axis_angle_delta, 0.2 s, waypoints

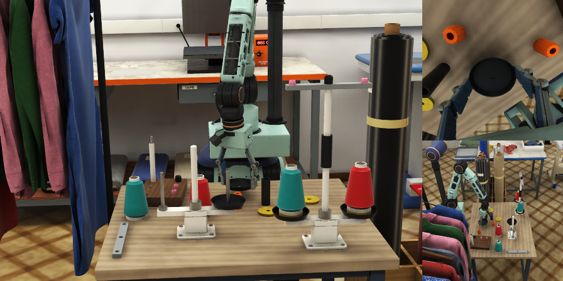R 304 -21 50, -14 9 -99, -50 -87 0, 89. Base. Camera 2078 -131 656, -97 2 -26, 2 100 -2

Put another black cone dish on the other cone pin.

position: 2.5 -2.8 3.2; rotation: 0.12 0.99 0.09 0.5; gripper: 8.7
base: 0.0 0.0 0.0
